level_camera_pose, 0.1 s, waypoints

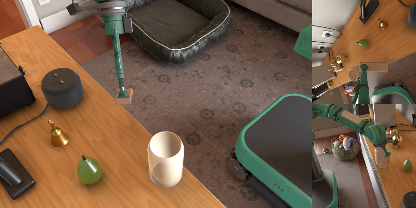R -99 529 491, 8 83 -55, -23 55 81, 0. Camera 726, -2 75 66, 100 3 0
R475632373508583445477555581000

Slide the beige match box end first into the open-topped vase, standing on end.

R488612360512553416477584550000
